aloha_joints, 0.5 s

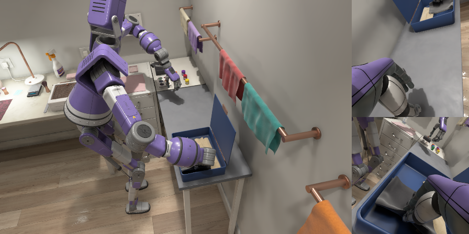R joints 57 61 -58 64 117 -72 -107, 392 -375 763, -5 4 -100, 0 100 4, 0, tips 15 38 126, 22 53 126, 4 52 126, -13 47 121. L joints 92 73 -105 123 58 -36 13, 367 215 838, -10 9 -99, -66 73 14, 36, tips 15 -21 125, 21 -72 125, 4 -72 126, -13 -73 122. Torso joints 460. Base. Camera 232 -1137 1757, 8 75 -65, 99 -16 -6
[1.606, 1.270, -1.833, 2.140, 1.014, -0.635, 0.225, 0.37, 0.015, -0.021, 0.125, 0.021, -0.072, 0.125, 0.004, -0.072, 0.126, -0.013, -0.073, 0.122, 0.994, 1.064, -1.018, 1.112, 2.046, -1.253, -1.868, 0.00, 0.015, 0.038, 0.126, 0.022, 0.053, 0.126, 0.004, 0.052, 0.126, -0.013, 0.047, 0.121, 0.460, 0.000, 0.000, 0.000]

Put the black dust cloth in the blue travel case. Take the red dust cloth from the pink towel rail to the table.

[1.606, 1.270, -1.833, 2.140, 1.015, -0.634, 0.224, 0.37, 0.015, -0.021, 0.125, 0.021, -0.072, 0.125, 0.004, -0.072, 0.126, -0.013, -0.073, 0.122, 0.994, 1.064, -1.018, 1.112, 2.047, -1.254, -1.868, 0.26, 0.015, 0.027, 0.124, 0.021, 0.067, 0.125, 0.004, 0.067, 0.125, -0.012, 0.067, 0.122, 0.460, 0.000, 0.000, 0.000]
